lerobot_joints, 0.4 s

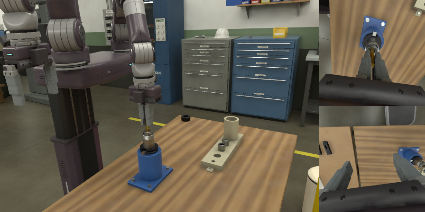R joints 67 2 17 126 0 35 -67, 166 -443 374, 0 1 -100, 0 100 1, 94. L joints -53 51 14 80 0 35 -43, 341 -190 220, 0 -1 -100, 100 -10 1, 11. Torso joints 943. Base. Camera 693 -882 538, -38 87 -32, 92 39 -5
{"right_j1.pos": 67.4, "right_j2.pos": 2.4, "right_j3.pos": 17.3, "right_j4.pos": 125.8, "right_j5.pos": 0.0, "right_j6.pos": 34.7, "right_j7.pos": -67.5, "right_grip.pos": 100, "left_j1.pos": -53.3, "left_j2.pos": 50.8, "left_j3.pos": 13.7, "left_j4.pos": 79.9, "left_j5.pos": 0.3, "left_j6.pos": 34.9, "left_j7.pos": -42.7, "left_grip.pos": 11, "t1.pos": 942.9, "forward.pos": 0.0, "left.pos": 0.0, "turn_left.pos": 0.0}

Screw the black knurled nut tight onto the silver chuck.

{"right_j1.pos": 67.4, "right_j2.pos": 2.4, "right_j3.pos": 17.3, "right_j4.pos": 125.9, "right_j5.pos": 0.0, "right_j6.pos": 34.7, "right_j7.pos": -67.5, "right_grip.pos": 100, "left_j1.pos": -53.3, "left_j2.pos": 50.6, "left_j3.pos": 13.7, "left_j4.pos": 80.0, "left_j5.pos": 0.3, "left_j6.pos": 35.1, "left_j7.pos": -42.7, "left_grip.pos": 26, "t1.pos": 942.9, "forward.pos": 0.0, "left.pos": 0.0, "turn_left.pos": 0.0}
